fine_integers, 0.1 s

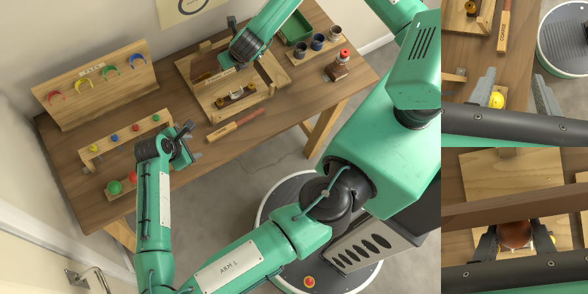R 571 -27 154, 39 -15 -91, -34 -94 1, 41. L 461 268 162, -5 -57 -82, -93 33 -17, 50. Base. Camera 101 572 1261, 25 -30 -92, -76 -65 0
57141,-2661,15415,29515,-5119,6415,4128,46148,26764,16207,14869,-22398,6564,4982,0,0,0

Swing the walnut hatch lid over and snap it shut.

55332,-2147,14076,29509,-5081,6442,3522,46150,26694,16241,14872,-22410,6562,4982,-1,12,0
